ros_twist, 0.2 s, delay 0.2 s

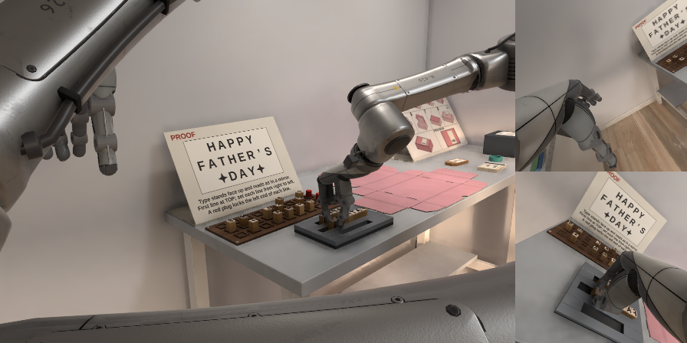R 643 -174 37, 3 -1 -100, 99 -14 4, 5, tips 16 36 134, 18 66 136, 7 49 68, -11 47 60. L 585 336 280, 0 0 -100, -100 0 0, 104, tips 9 10 133, 25 -112 135, 6 -113 135, -11 -113 131. Base. Camera 142 495 364, 72 -65 -25, -68 -73 -5

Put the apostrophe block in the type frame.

right_twist: {linear: {x: -0.002, y: 0.000, z: 0.026}, angular: {x: 0.00, y: 0.00, z: 0.00}}
right_gripper: {position: 0.015}
right_thumb: {thumb_x: -0.003, thumb_y: -0.014, thumb_z: 0.000}
right_index: {index_x: -0.005, index_y: 0.022, index_z: 0.000}
right_middle: {middle_x: 0.000, middle_y: 0.000, middle_z: 0.028}
right_ring: {ring_x: 0.000, ring_y: -0.010, ring_z: 0.025}
left_twist: {linear: {x: 0.000, y: 0.000, z: 0.000}, angular: {x: 0.00, y: 0.00, z: 0.00}}
left_gripper: {position: 0.104}
left_thumb: {thumb_x: 0.000, thumb_y: 0.000, thumb_z: 0.000}
left_index: {index_x: 0.000, index_y: 0.000, index_z: 0.000}
left_middle: {middle_x: 0.000, middle_y: 0.000, middle_z: 0.000}
left_ring: {ring_x: 0.000, ring_y: 0.000, ring_z: 0.000}
cmd_vel: {linear: {x: 0.000, y: 0.000}, angular: {z: 0.00}}
